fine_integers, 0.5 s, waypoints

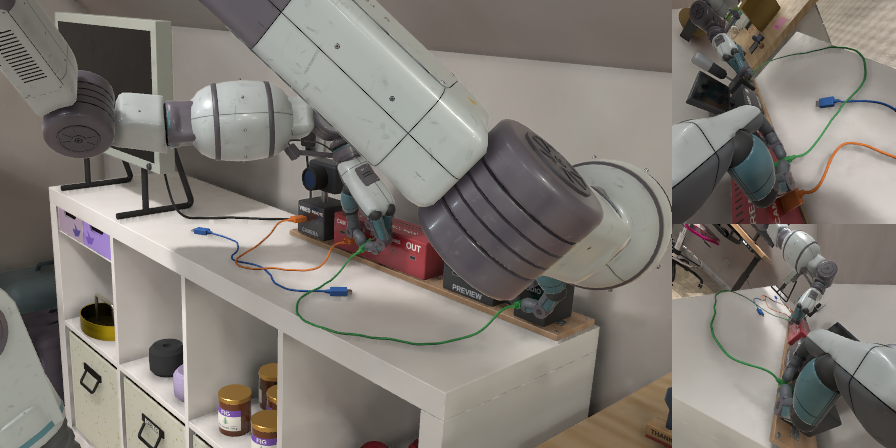R 653 -331 44, 24 21 -95, 16 96 25, 0, tips 25 44 134, 27 71 135, 9 56 80. L 705 15 45, 24 13 -96, 12 98 16, 0, tips 26 -44 134, 27 -69 135, 9 -56 79. Camera -396 -849 493, 73 63 -28, 66 -75 3
65324,-33061,4403,2780,28827,3411,0,2518,4441,13351,2720,7082,13487,865,5576,7961,70463,1478,4541,2107,28942,2186,0,2602,-4447,13366,2730,-6860,13538,870,-5622,7887

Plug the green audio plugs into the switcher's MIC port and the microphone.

65715,-33059,4424,2846,28518,3361,58,2548,5471,12827,2917,6113,12956,865,5595,7903,71068,1421,4786,2198,28645,2120,50,2524,-5626,12763,2956,-5750,12895,872,-5625,7875
